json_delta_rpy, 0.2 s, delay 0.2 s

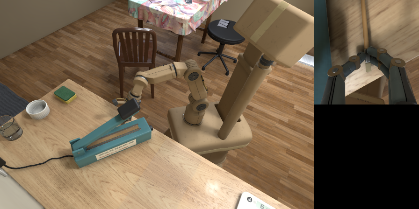R 447 43 19, 40 16 -90, 26 -96 -6, 2, tips 0 -8 122, 10 7 122, -10 10 123. Camera 438 594 790, -16 -61 -77, -98 20 5

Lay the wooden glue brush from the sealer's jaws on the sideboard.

{"arm": {"grip": 0.04, "thumb": {"thumb_x": 0.0, "thumb_y": -2.0, "thumb_z": 0.5}, "index": {"index_x": 0.0, "index_y": 2.6, "index_z": 0.4}, "middle": {"middle_x": 0.0, "middle_y": 4.7, "middle_z": 1.1}}}
